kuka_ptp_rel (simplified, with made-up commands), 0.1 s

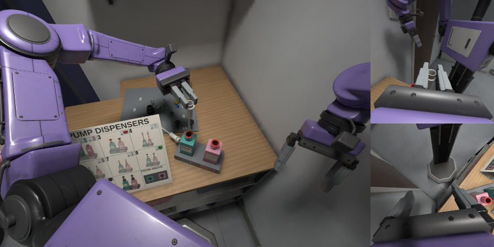R joints 162 -4 14 109 35 -96 41, 362 -146 312, -48 0 -88, 0 100 0, 94. L joints 132 45 22 93 60 -115 94, 425 182 340, -49 -86 -11, -87 50 -1, 21. Torso joints 773. Base. Head 28 54. Camera 115 34 700, 52 27 -81, 46 -89 0

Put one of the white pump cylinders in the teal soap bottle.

R: PTP_REL {A1 -0.06, A2 0.00, A3 -0.02, A4 -0.05, A5 -0.01, A6 -0.01, A7 -0.01}
L: PTP_REL {A1 -1.50, A2 -0.30, A3 -0.13, A4 -0.37, A5 -0.45, A6 0.37, A7 -1.54}
L: GRIP(12.2)
